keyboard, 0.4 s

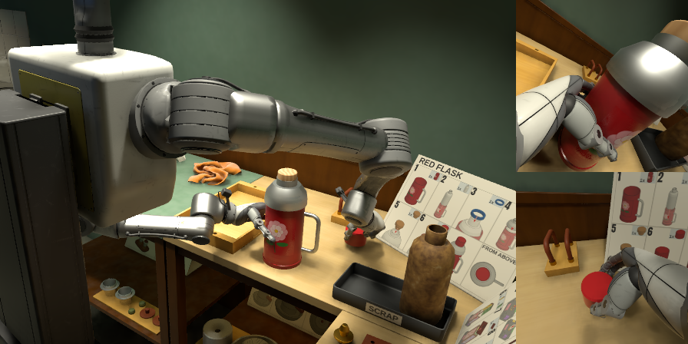R 334 708 1237, -22 85 48, 91 -1 42, 59, tips 12 13 134, 26 88 135, 7 88 135, -11 44 63. L 93 651 1158, 82 34 -46, -49 0 -87, 104, tips 9 11 132, 25 -111 134, 7 -111 136, -11 -109 132. Base. Camera 752, 1 38 92, 100 -3 0

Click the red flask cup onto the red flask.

R> a26 r77 s10 q1 x15 thumb 0 0 -1 ring 0 2 -2 L> x13
